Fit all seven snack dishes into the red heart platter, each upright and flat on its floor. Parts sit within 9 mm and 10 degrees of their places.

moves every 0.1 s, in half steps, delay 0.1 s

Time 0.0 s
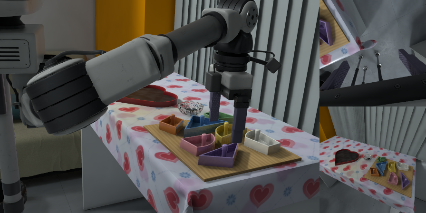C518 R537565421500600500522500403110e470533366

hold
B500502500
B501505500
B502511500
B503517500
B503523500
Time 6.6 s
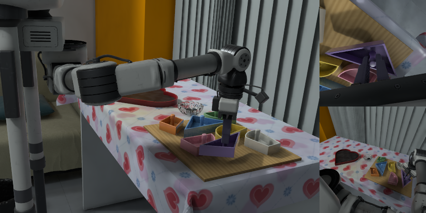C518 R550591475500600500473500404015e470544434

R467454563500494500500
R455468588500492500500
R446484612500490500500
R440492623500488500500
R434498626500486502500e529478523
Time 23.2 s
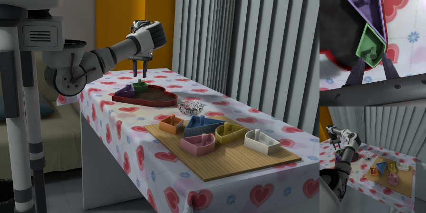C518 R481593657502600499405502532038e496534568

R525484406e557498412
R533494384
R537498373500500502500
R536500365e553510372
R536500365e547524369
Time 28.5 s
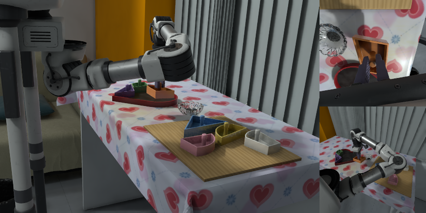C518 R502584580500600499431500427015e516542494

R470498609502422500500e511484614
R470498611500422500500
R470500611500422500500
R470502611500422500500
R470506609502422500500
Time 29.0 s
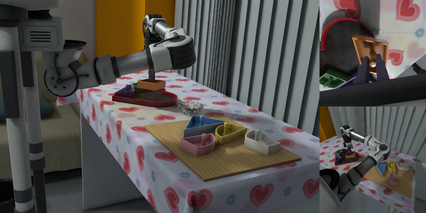C518 R494584608500600499494499400015e518541525

R470512609502424500500
R473520603502428500500
R474526590500436500500
R482528566500452500500
R488528545502468500500
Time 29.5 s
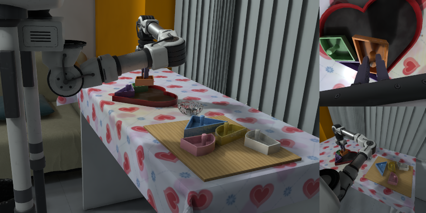C518 R487588632500600500549500413015e513545546

R496522523502484500500
R500514508
R500506500
hold
hold
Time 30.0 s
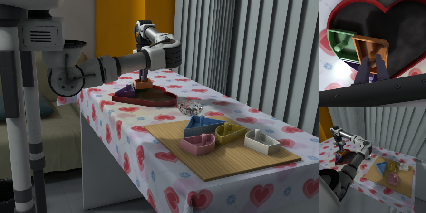C518 R485593638500600500562500421015e511548551

hold
hold
R502502502500498502500
R505506503
R503510504
R500510502
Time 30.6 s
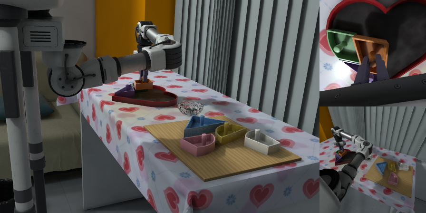C518 R486594638499600500562501422015e511549551

R500510500
R500510498
R500512498
R500512500
R500510500
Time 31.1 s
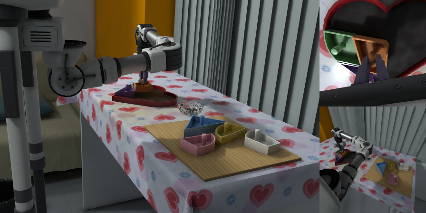C518 R486597638499600500562501422015e511550551

R500510500
R498510500
R496512503
R496510503
R496510503
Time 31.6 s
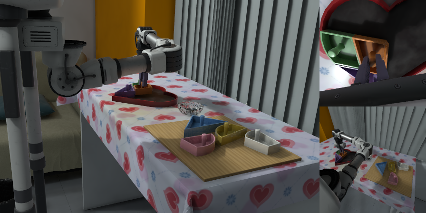C518 R485600639499600500562501422015e512551552

R498510500
R498510500
hold
R500502500500500500523
hold
hold
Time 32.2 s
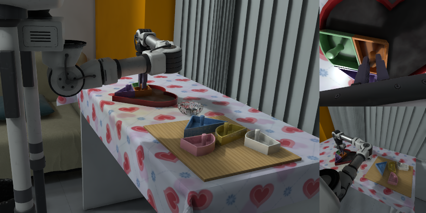C518 R485602639499600500562501422015e512552552

hold
hold
hold
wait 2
R500490500
R500478500
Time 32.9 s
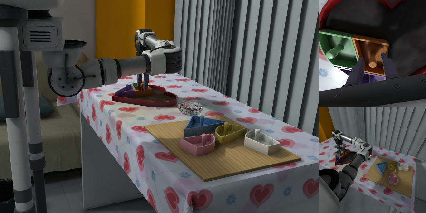C518 R485602639499600500562501422038e512552552

R502464498
R501454496
R509452484
R518456466
R533470437500502500500
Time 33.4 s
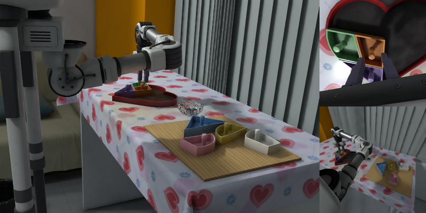C518 R486593637499600500562501422038e511548551

R547484412500504500500
R559496391500504500500
R565500380
R566500374500502500500e515484363
R566500374498504500500e504482361
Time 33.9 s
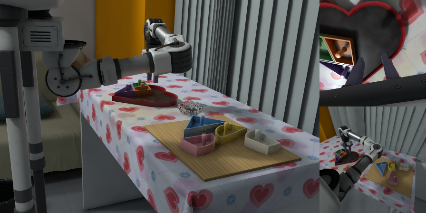C518 R498589615500600501561501420038e518547527

R566500374498504500500e495492367
R568500375498504500500
R568500375
R566500374500504500500
R566500374500504500500e458486384
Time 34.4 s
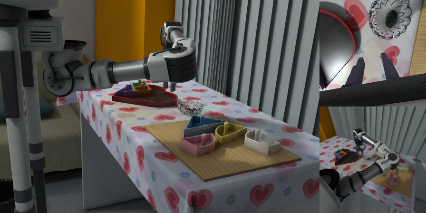C518 R517589580500600501558501419038e516547487

R566500374498504500500e451480391
R566500376498504498500e449490400
R566504376
R562508385500504500500
R554512398
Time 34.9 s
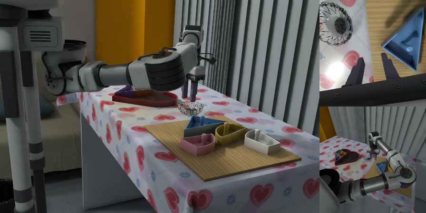C518 R533590551500600501556500417038e505546465

R541516423498502500500
R527516448
R514514475
R506510491
hold
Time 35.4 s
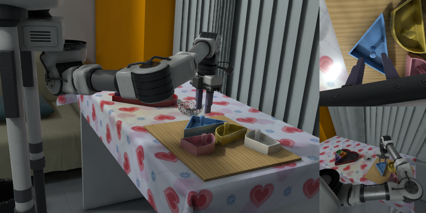C518 R542593534500600500554500416038e499550455

R500502500
hold
hold
R498506502
R498514502
R498524502
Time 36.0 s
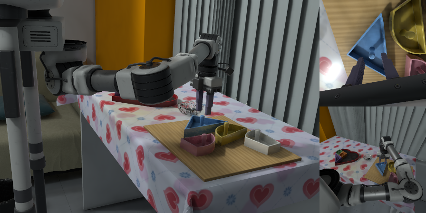C518 R542594534500600500554500416038e499550455

R500528502
R500530500
R500526500500500500470
R500518500
R500510500
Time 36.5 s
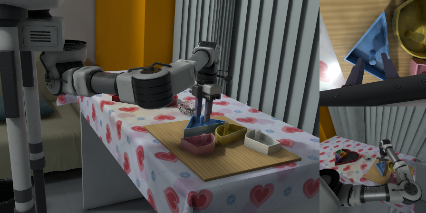C518 R542601534500600500554500416038e499553455

hold
hold
hold
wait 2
R500488500
R500474500
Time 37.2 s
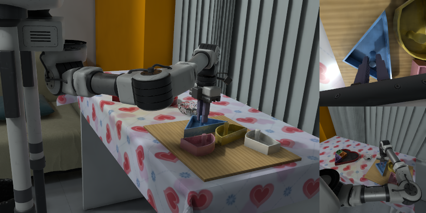C518 R542602534500600500554500416015e499554455

R500456500
R496444503500502500500
R488438514500506500500
R479440530500510500500
R462452556500516500500
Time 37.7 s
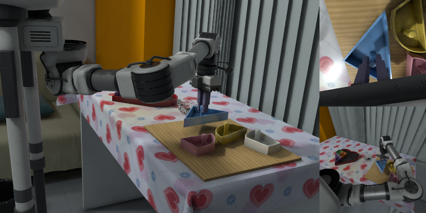C518 R541591535500600500553500415015e499548456

R446466579500522500500
R433482598500528500500
R425494608500530500500
R421498612500532500500
R421500612502534500500
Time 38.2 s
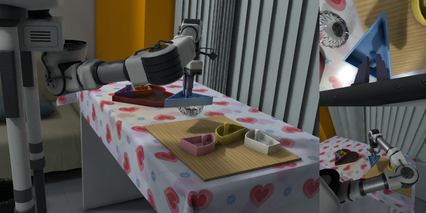C518 R525584558500600500532500405015e507538472

R423498612502534500500
R423498612500532500500
R421498612500532500500
R421500612500534500500e522486616
R421506610502534500500e521506620
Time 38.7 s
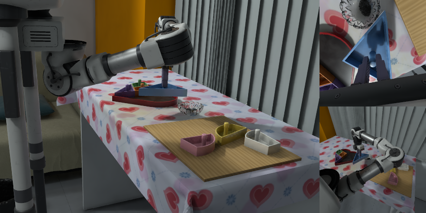C518 R505584586500600499503499400015e514531499

R423514610502532502500
R430520603500530502500
R436524591500528500500
R452526568502522500500
R470526544502514500500
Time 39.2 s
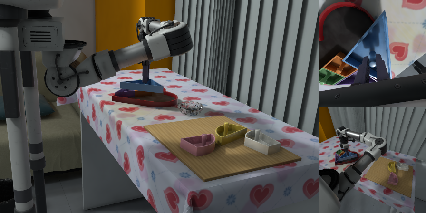C518 R486589612500600499477499403015e514531527

R488520523
R496514509500502500500
hold
R500502498
hold
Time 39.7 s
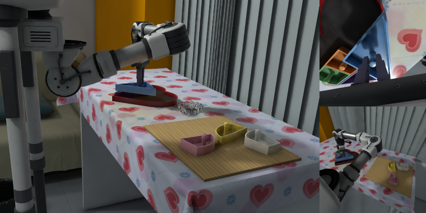C518 R483593616500600500473500404015e514532530

hold
hold
R502502500
R502506500
R500510500
R500510498
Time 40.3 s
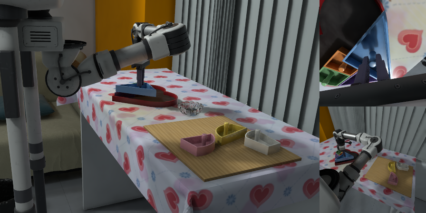C518 R484594616500600500473500404015e514533530

R500508498502500500500
R500508500
R500508500
R498510500
R500510500
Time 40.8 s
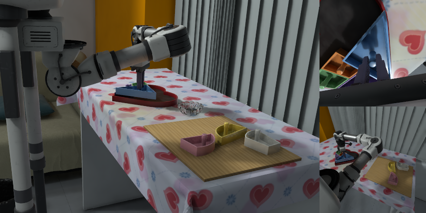C518 R484597616500600501472501404015e515534530

R500508500
R500508500
R498510498
R496510499
R496508499
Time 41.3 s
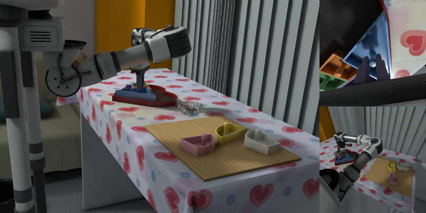C518 R483600615500600501473501404015e515535530

R494508499
R494508499500502500500
R496510499
R500508500
R500506500
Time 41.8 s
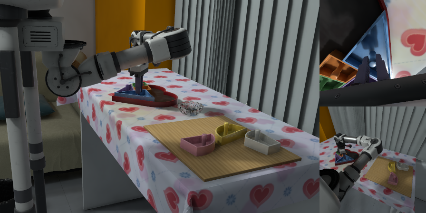C518 R482602615500600501472501404015e515536530

R500502500500500500523
hold
hold
hold
hold
hold
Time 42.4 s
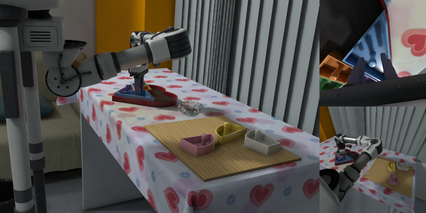C518 R482603615500600501472501404038e515536530

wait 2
R500490500
R500478500
R500462498
R501454496
R509450482
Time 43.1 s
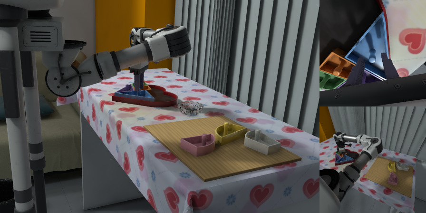C518 R482597615500600501472501404038e515534530

R516456464e505498462
R530470433e516524432
R542484409
R552494386
R556498374498500500500
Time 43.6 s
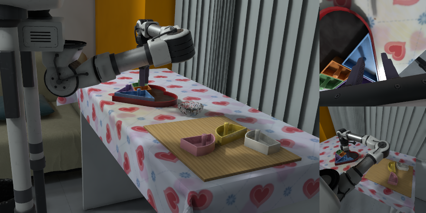C518 R489589600500600501472501404038e517535516

R558500367
R559500369e467506356
R559500369e455510358
R558500367e446520366
R558502367e440530375
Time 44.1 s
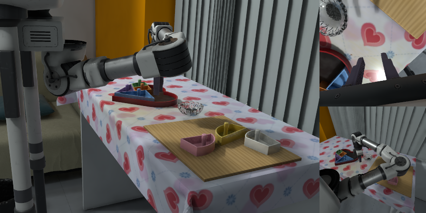C518 R506589564500600501472501404038e508540473

R558502367e432528385
R559500369
R559500369e421522405
R559500369e420512419
R558500367e420504432
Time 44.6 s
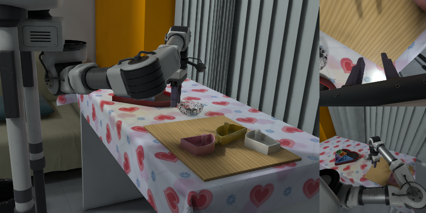C518 R520589534500600501472501404038e493546450

R559502369e418484442
R559504371e426482455
R554508378e443498466
R547512392e458516473
R536516420e474518482
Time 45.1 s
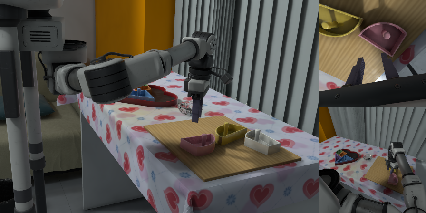C518 R534590502500600501472501404038e474545436

R525516449e488518490
R513514473e495514495
R504510491e498504498
R502506500
hold
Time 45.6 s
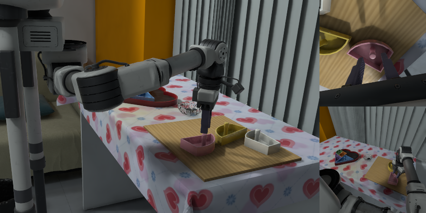C518 R539594492500600500472500404038e470548433

R500500500
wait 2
R498506500
R498514502
R498524500
R498528500
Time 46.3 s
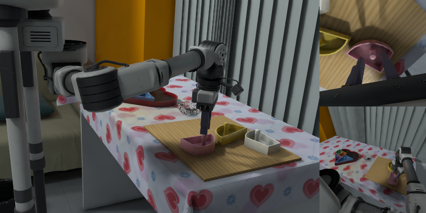C518 R539595492500600500472500404038e470550433

R498530500
R500526502500500500469
R500518500
hold
R500502498
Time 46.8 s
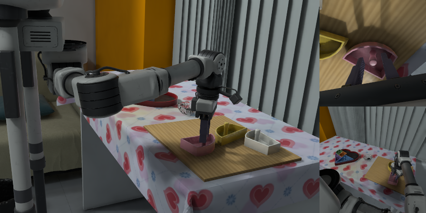C518 R539602492500600500472500404037e470552432

hold
hold
hold
hold
R500490500
R500476500
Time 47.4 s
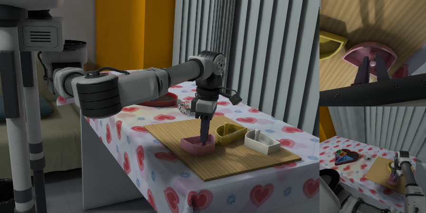C518 R539602492500600500472500404015e470552432

R500458502
R499444504
R495438519500502500500
R491440538
R485454572500504500500
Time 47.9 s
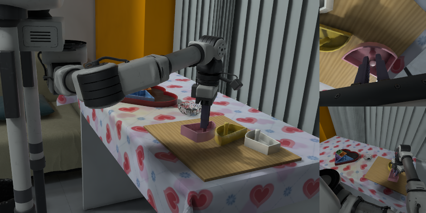C518 R538590494500600500471500404015e471547434

R478468600500508500500
R472484623500510500500
R470494634500510500500
R469500640500510500500
R470500642500510500500
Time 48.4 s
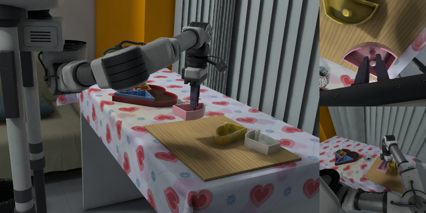C518 R531584526500600499463499407015e487537447

R468498642502510500500
R467498640502510500500
R469500640502510502500
R470500642502510502500
R470500642502510500500e566504622
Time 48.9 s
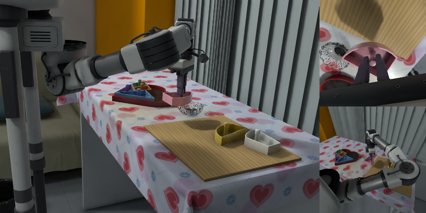C518 R522584562500600500455500411015e505531472

R469500640500512498500e559510627
R469506640500512500500
R469512640500510500500
R470520632502508500500
R475526615502508500500
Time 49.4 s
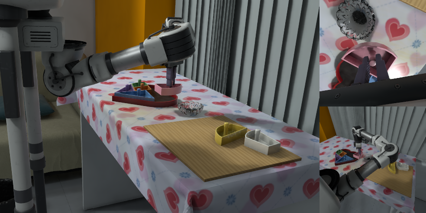C518 R514586593500600499447499415015e514532500

R483528585502506500500
R490526557502504500500
R495522527
R498516511
hold
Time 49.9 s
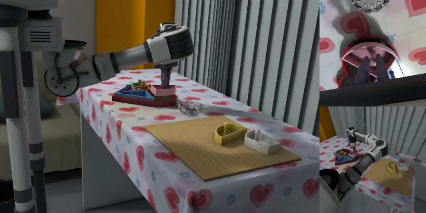C518 R510593610500600500444500417015e516534519

hold
hold
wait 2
R500504500
R500508500500500498500
R500510500
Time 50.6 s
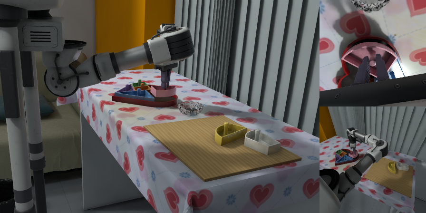C518 R510594610500600500444500417015e516535519

R500508500
R500510500
R500510500
R500510500
R500510500
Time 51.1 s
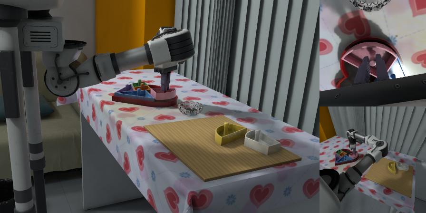C518 R511597610501600500444500417015e517536519

R500510500
R500510500
R500510498
R499510496
R501510496
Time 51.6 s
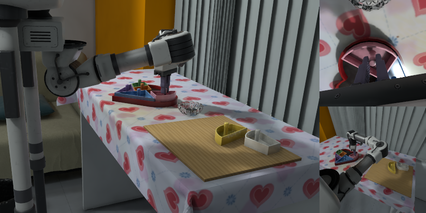C518 R510600610501600500444501417015e517537519

R501510496
R502510498
R500510498
R500506500500500500500
R500504500500500500523
